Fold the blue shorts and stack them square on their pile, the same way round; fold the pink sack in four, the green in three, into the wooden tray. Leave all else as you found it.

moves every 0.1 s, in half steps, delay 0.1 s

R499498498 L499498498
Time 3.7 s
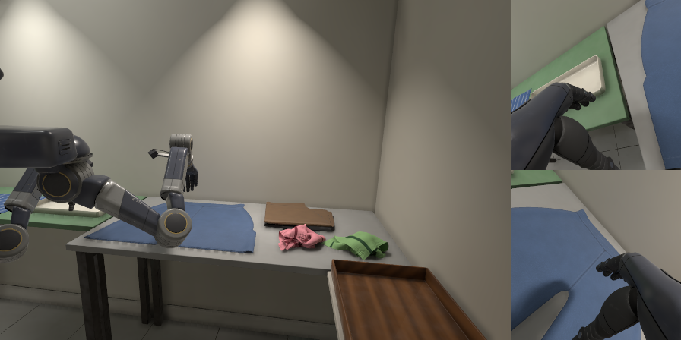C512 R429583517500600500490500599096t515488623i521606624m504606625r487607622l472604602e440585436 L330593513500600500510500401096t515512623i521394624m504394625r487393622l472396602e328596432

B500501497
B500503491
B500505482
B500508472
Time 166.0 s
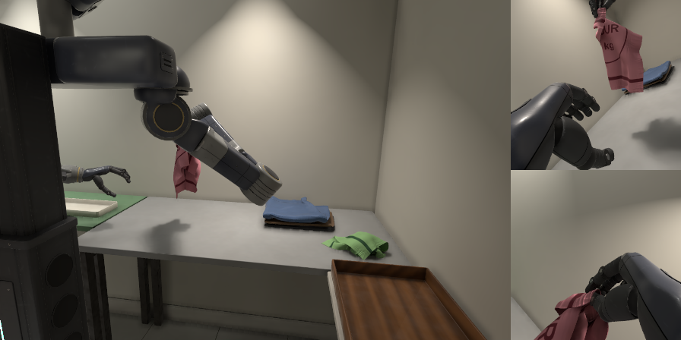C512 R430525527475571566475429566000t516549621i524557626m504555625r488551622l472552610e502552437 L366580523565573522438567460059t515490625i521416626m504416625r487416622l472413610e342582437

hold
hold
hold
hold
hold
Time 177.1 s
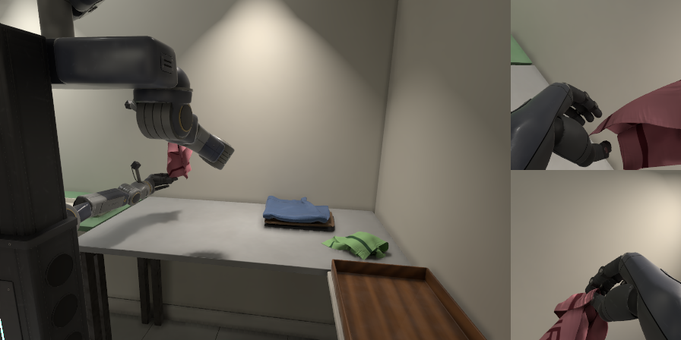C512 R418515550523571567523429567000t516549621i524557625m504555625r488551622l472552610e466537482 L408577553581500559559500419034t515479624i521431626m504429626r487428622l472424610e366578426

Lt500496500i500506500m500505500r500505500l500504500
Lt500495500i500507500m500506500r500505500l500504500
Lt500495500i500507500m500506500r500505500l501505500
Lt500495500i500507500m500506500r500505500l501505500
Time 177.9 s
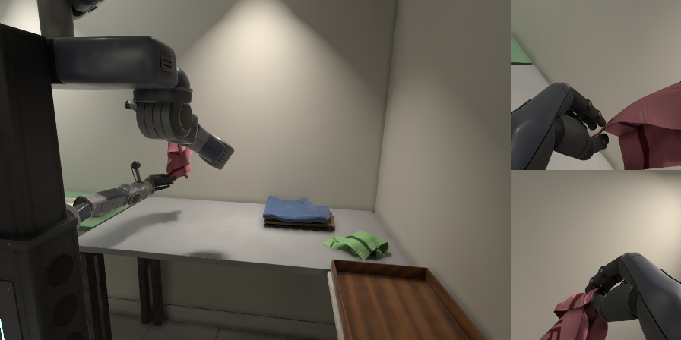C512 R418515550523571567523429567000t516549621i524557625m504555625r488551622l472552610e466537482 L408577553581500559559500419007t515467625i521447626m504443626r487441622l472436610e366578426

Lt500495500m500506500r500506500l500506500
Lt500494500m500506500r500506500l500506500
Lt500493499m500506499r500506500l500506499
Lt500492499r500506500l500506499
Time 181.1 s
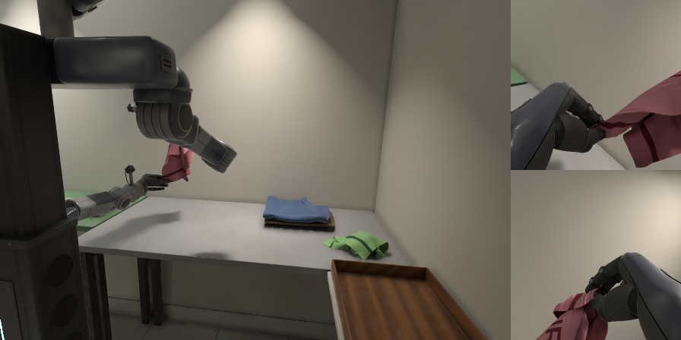C512 R421518550522571567522429567000t516549621i524557625m504555625r488551622l472552610e469541480 L402578549583509555553523418000t514460624i522451625m506453625r487453622l472451609e355581424

R509512496 L481494487515508521500
R508512494500496500500 L482492486517508523500
R510512493500496500500 L483488487518510521500
R511512495500496500500e521508485 L483486487519510523500
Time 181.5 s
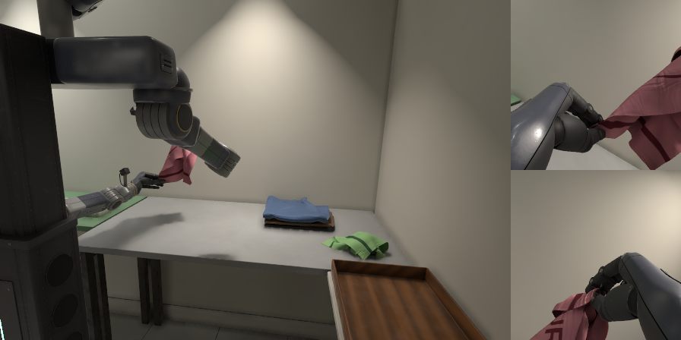C512 R423521549520571568520429568000t516549621i524557625m504555625r488551622l472552610e472544477 L399577546584516551542540419000t514459624i522451625m506453625r487453622l472451609e347582425

R508512494501494502500 L485484489518510524500
R508512494501494502500 L486482491519512526500
R508512494500494500500 L487480492519512526500
R508512494500492500500 L488478494519512526500
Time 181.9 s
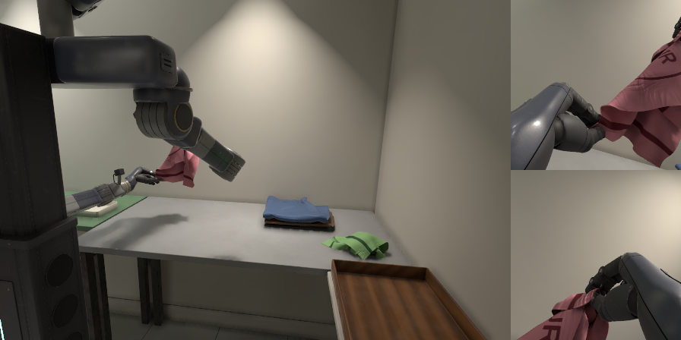C512 R425524548516571569517429568000t516549621i524557625m504555625r488551622l472552610e476546473 L396574545584526547526558423000t514459624i522451625m506453625r487453622l472451609e344582426

R508512494500492500500 L492476493520514527500
R508512494500494500500 L494474495521514529500
R507512492501494502500 L496472498521514529500
R508512494501492502500 L496470501520512527500
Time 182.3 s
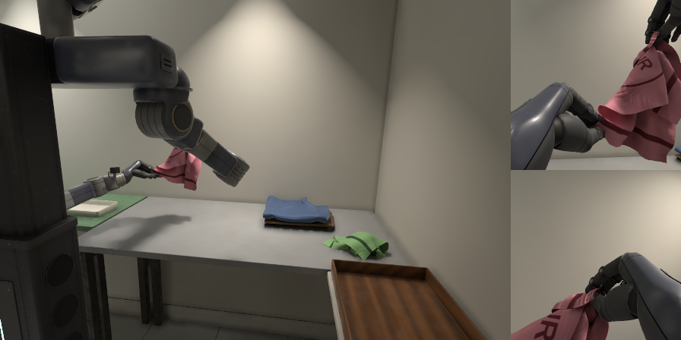C512 R426527548512571570514429569000t516549621i524557625m504555625r488551622l472552610e480549468 L395569544582537544504573431000t514459624i522451625m506453625r487453622l472451609e338582430

R508512494500490500500 L497468500520512527500
R507510492500492500500 L498466501520512527500
R505512494498492501500 L500464503520512527500
R505512494500490503500 L501462504520510527500t506464480
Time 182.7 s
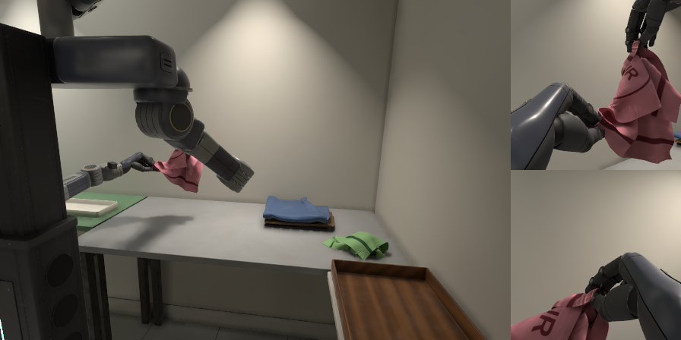C512 R428530547507571570510430570000t516549621i524557625m504555625r488551622l472552610e483552463 L394562545577548543481580443000t514458624i522451625m506452625r487453622l472451609e329581439

R505512494501490502500 L501460504519508526500
R505512494500490500500 L502458506518506524500
R505512494500490500500e518504477 L502456506518504524500
R505512494501490502500e517506475 L500454507518502524500e453474551
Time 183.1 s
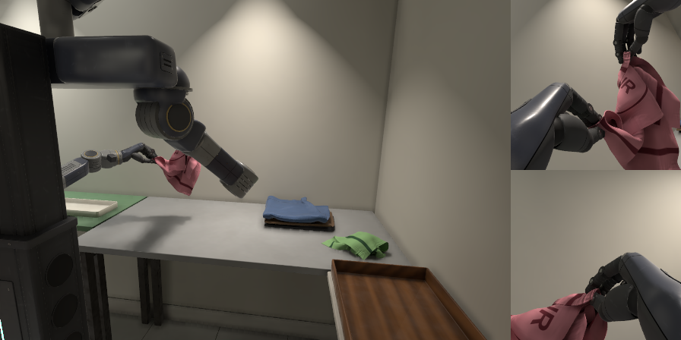C512 R429533546502571570505430571000t516549621i524557625m504555625r488551622l472552610e487554458 L394554547569556546463582456000t514458624i522451625m506452625r487453622l472451609e319578449

R504512492501490502500e514508475 L501454509515502521500
R504512492501490502500e513508473 L501452509514500519500
R502514493500490500500 L499450508515498517500
R504512495498490501500 L500450507515496517500
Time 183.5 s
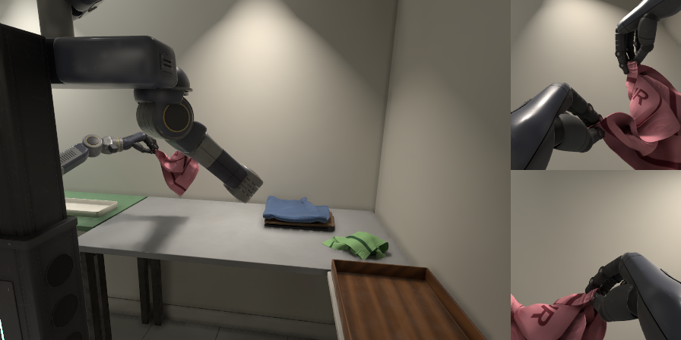C512 R429536545496571571500429571000t516549621i524557625m504555625r488551622l472552610e490556452 L394544550560561553450579465000t514458624i522451625m506452625r487453622l472451609e312571459

R502512493500490503500 L499450506511496515500
R502512493501490502500 L499450506509494513500
R502512493501488502500 L496452505510492510500
R502514493500486503500 L495452504508492507500
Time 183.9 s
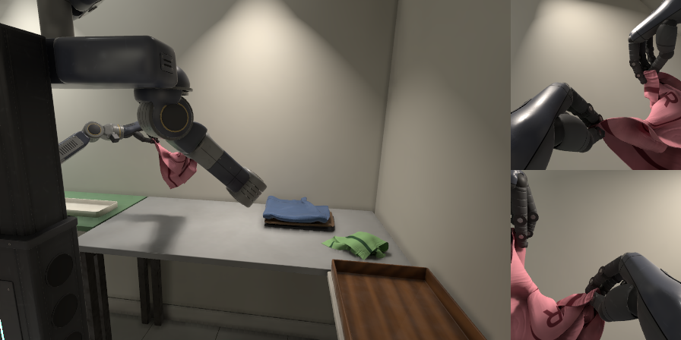C512 R430539544489570570495429570000t516549621i524557625m504555625r488551622l472552610e493557446 L393533552551562560444577468000t514458624i522451625m506452625r487453622l472451609e309566467

R504514492498486504500 L494456502505492506500
R504512492500486503500 L494458502504490505500
R502512493500484503500 L494462499501490502500
R502512493498484504500 L493464498498490501500
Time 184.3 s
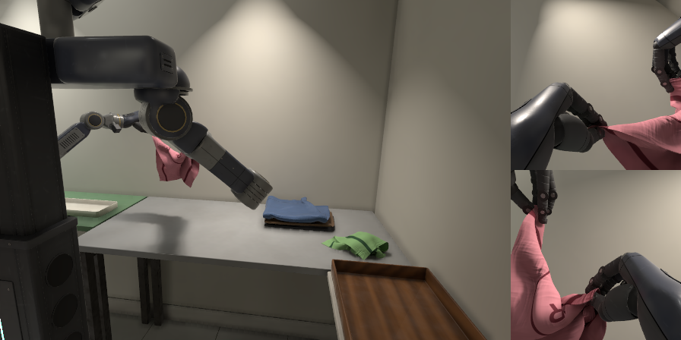C512 R430542543480571568489430570000t516549621i524557625m504555625r488551622l472552610e497556441 L392525553545562564444575466000t514458624i522451625m506452625r487453622l472451609e310563473

R503512490499482506500 L492468496497490500500
R503512490499482506500 L490472497497490500500
R501512492499482506500 L491476494496490498500
R501512492498480504500 L491480494495490496500
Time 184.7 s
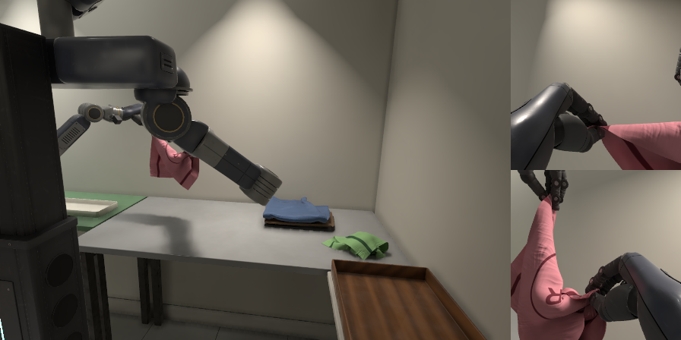C512 R430545541468570564482430569000t516549621i524557625m504555625r488551622l472552610e503550436 L390518552540564566447575460000t514458624i522451625m506452625r487453622l472451609e311561476

R502514493498480504500 L492486493494492495500
R502514493499480506500 L491488491491492494500
R501514492499480506500 L491492491490492493500
R501512492499480506500 L494496492490492493500
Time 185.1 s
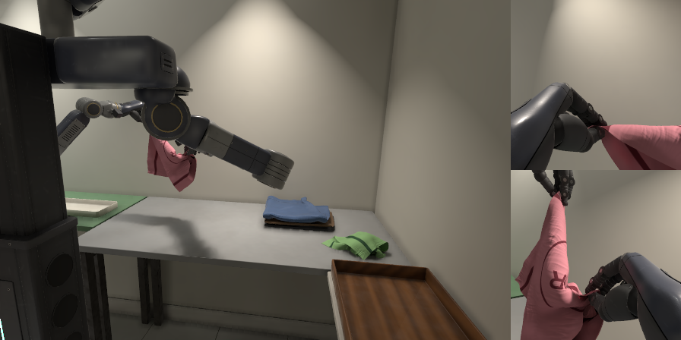C512 R430548540456570557475430566000t516549621i524557625m504555625r488551622l472552610e511537435 L388516551539566564453574452000t514458624i522451625m506452625r487453622l472451609e313561478

R500510493499482506500 L496498491489494495500
R500508493498486504500 L495500489489494495500
R498506494497488502500 L495502489489494495500
R498504494498492501500 L496504491491496494500
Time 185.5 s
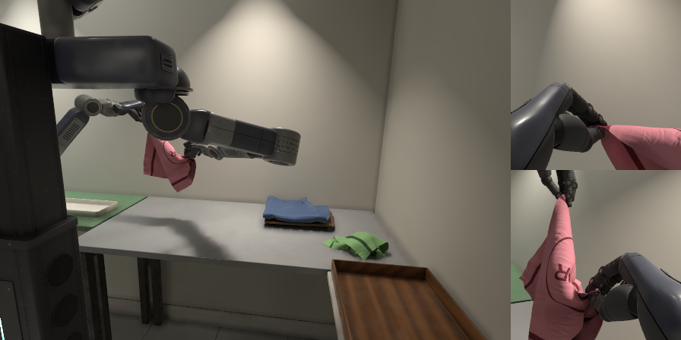C512 R430550539448569550469430564000t516549621i524557625m504555625r488551622l472552610e515523438 L387517549539570560459572444000t514458624i522451625m506452626r487453622l472451609e314561479

R500502497501496502500 L498502494495498496500e497498500
hold
hold
R498500497
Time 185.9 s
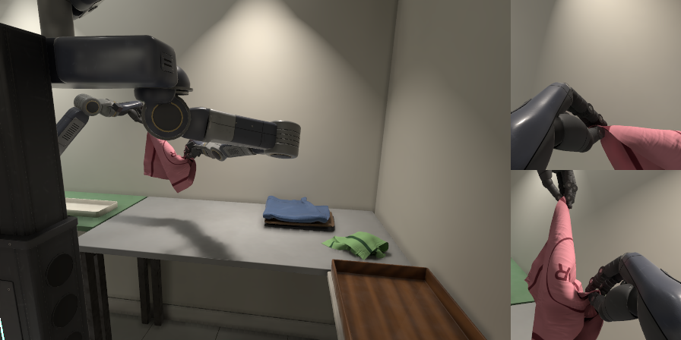C512 R430551538446568550469429563000t516549621i524557625m504555625r488551622l472552610e515522438 L387517549540570559460571442000t514458624i522451625m506452626r487453622l472451609e314560479

hold
L498498497
Ri496480491
Rt503516491i496486494m500495497r500504501l499504500
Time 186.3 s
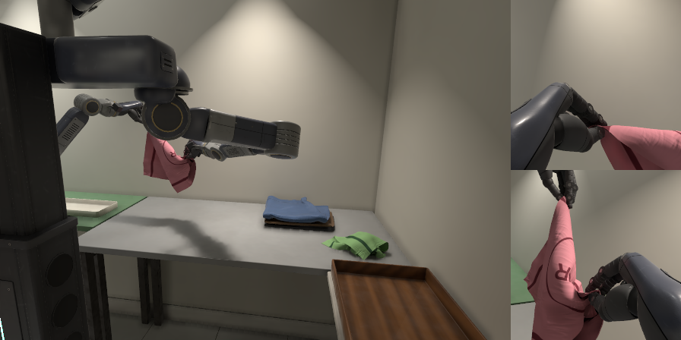C512 R430551538446568550469429563000t515550620i522557625m504555625r488551622l472552610e515522438 L387517549539571559460571442000t514458624i522451625m506452626r487453622l472451609e314560479

Rt502494500i499501498m500507499r500512501l499510501
Rt501473504i502514500m500512500r500521500l500520500
Rt501469504i500517500m500518500r500518500l501520499
Rt500475503m500515501r500511499
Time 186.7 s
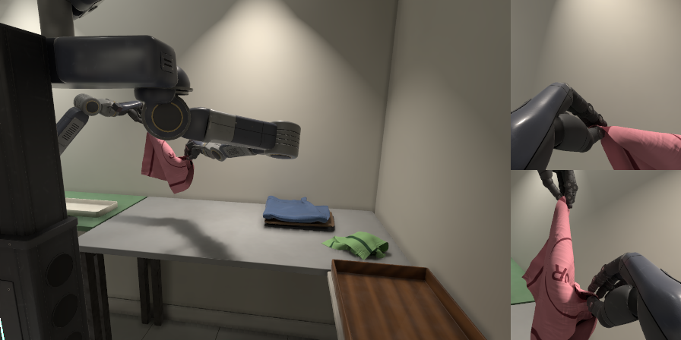C512 R430551538446568550469429563032t515524624i521572625m504570625r488572622l472573609e515522438 L387517549539571559460571442000t514458624i522451625m506452626r487453622l472451609e314560479

Rt500490500m500508500r500505499
Rt500498500i500501500
Rr500501500
hold
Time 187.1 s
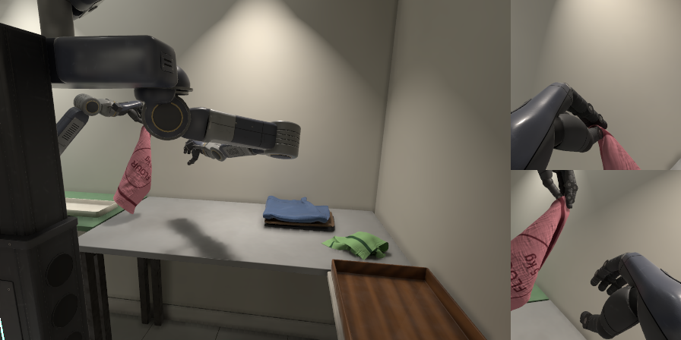C512 R430551538446568550469429563041t515519624i521575625m504575625r487575621l472576609e515522438 L387517549539571559460571442000t514458624i522451625m506452626r487453622l472451609e314560479

hold
hold
hold
R500498497t500498500i500501500m500501500r500502500l500502500
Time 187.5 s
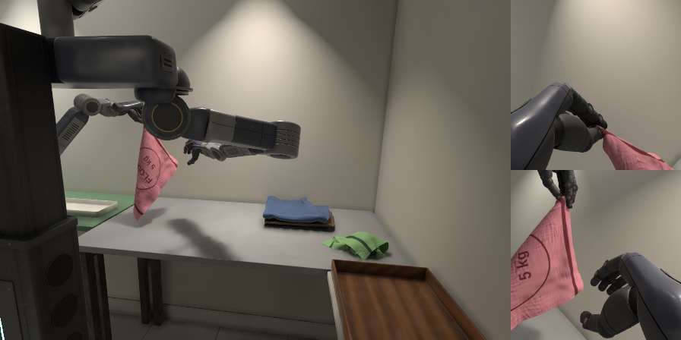C512 R430551538446568550469429563041t515519624i521575625m504575625r487575622l472577609e515522438 L387517549539571559460571442000t514458624i522451625m506452626r487453622l472451609e314560479

R505494494
R511490487t500496500i500504500m500504500r500504500l500505500
R516486481
R519486479t500496500i500504500m500504500r500504500l500504500
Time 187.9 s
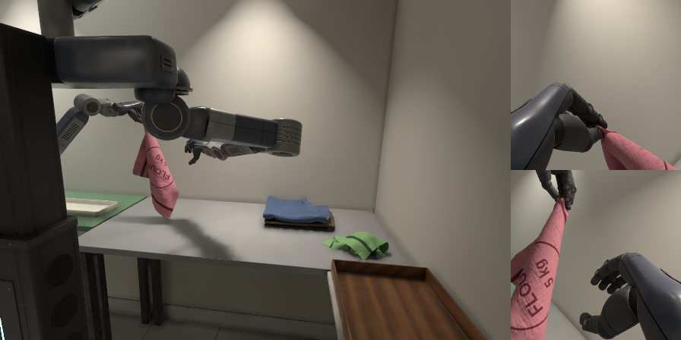C512 R433549536446568550469429563047t515516624i521578625m504578625r487578622l472581609e517519436 L387517549539571559460571442000t514458624i522451625m506452626r487453622l472451609e314560479

R515490477t500496500i500504500m500504500r500504500l500503500
R507494472t500496500i500504500l500503500
R501504474498500501500r500502500
R497512475497498502500t500498500m500502500r500502500l500502500
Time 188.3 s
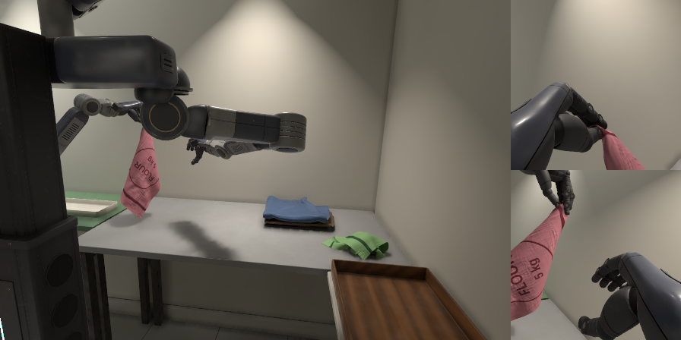C512 R435548531446568550469429564055t515512624i521582625m504582625r487582622l472585609e518517430 L387517549540570559460571442000t514458624i522451625m506452626r487453622l472451609e314560479

R495522476495498504500i500501500
R493530478494498505500t500499500i500501500
R495542479495498506500t500499500r500501500
R495548479495498506500t500499500i500501500
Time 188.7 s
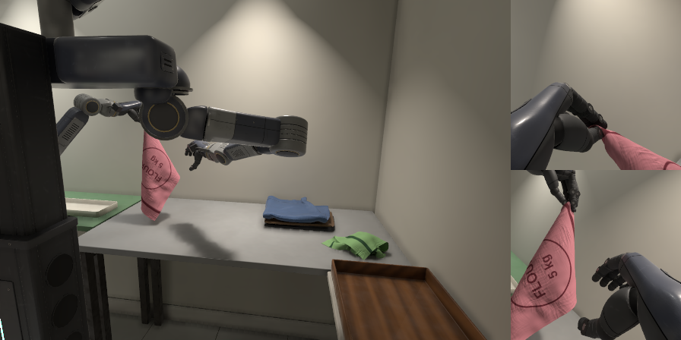C512 R434555527443568546471431566058t515510624i521583625m504583625r487584622l472586609e518520428 L387517549539571559460571442000t514458624i522451625m506452626r487453622l472451609e314560479

R494548482492498506500
R495544486494498505500
R496538488495498504500
R496528491495498504500
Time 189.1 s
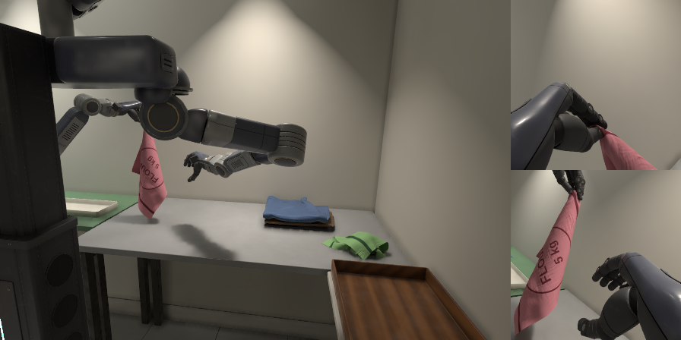C512 R433565523439568542473433569059t515510624i521584625m504583625r487584622l472586609e517525427 L387517549539571559460571442000t514458624i522451625m506452626r487453622l472451609e314560479

R499514496
R498502497
hold
hold
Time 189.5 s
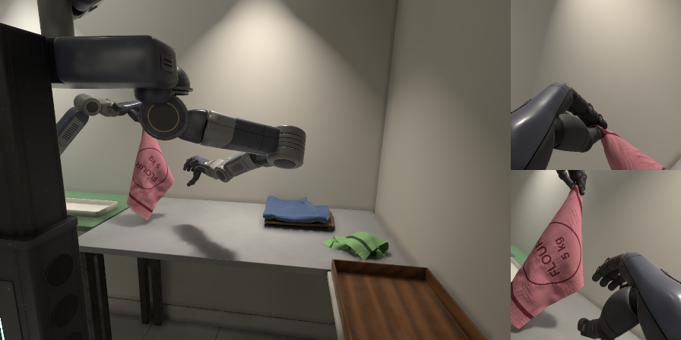C512 R433567523439568541473433570059t515510624i521584625m504583625r487584622l472586609e517525427 L387517549539571559460571442000t514458624i522451625m506452626r487453622l472451609e314560479

hold
hold
hold
R497498500
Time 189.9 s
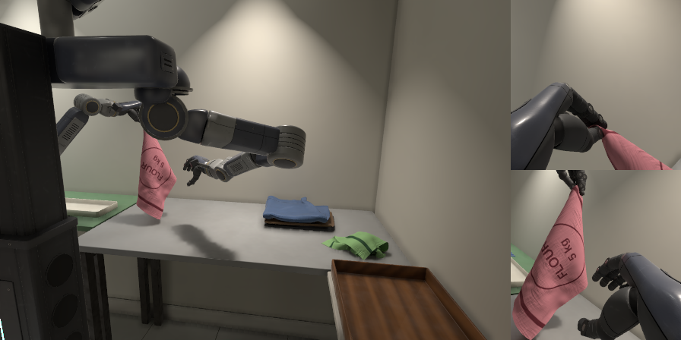C512 R433567523439568541473433570059t515510624i521584625m504583625r487584622l472586609e517525427 L387517549539571559460571442000t514458624i522451625m506452626r487453622l472451609e314560479

hold
hold
hold
hold
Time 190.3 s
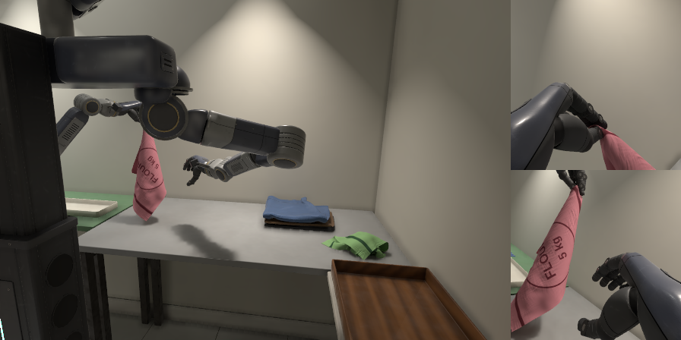C512 R433567523439568541473433570059t515510624i521584625m504583625r487584622l472586609e517525428 L387517549539571559460571442000t514458624i522451625m506452626r487453622l472451609e314560479

hold
hold
hold
hold
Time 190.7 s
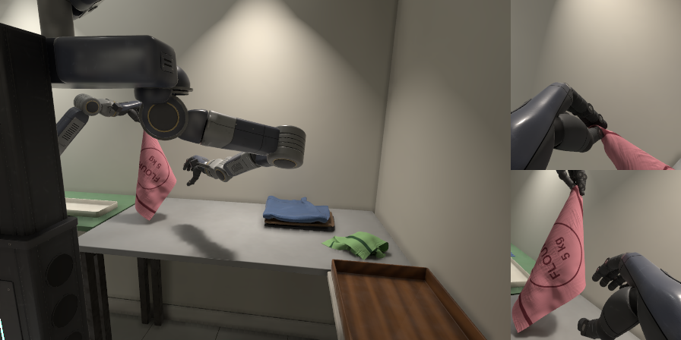C512 R433567523439568541473433570059t515510624i521584625m504583625r487584622l472586609e517525428 L387517549539571559460571442000t514458624i522451625m506452626r487453622l472451609e314560479

hold
hold
hold
hold
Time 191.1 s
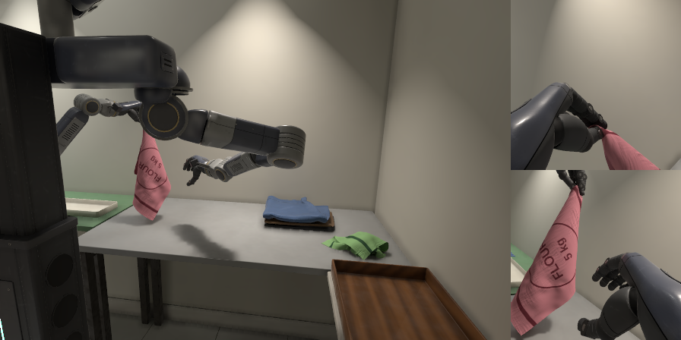C512 R433567523439568541473433570059t515510624i521584625m504583625r487584622l472586609e517525428 L387517549539571559460571442000t514458624i522451625m506452626r487453622l472451609e314560479

hold
hold
hold
hold
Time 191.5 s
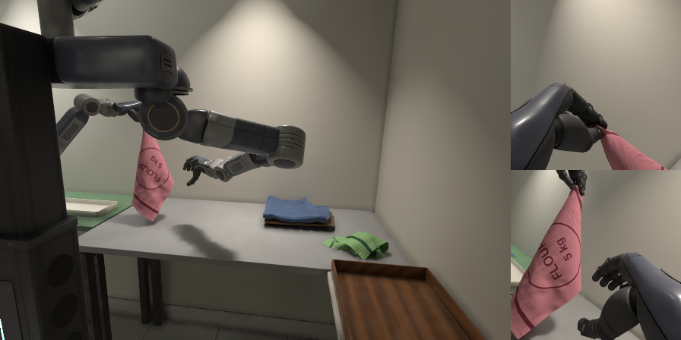C512 R433567523439568541473433570059t515510624i521584625m504583625r487584622l472586609e517525428 L387517549539571559460571442000t514458624i522451625m506452626r487453622l472451609e314560479

hold
hold
hold
hold
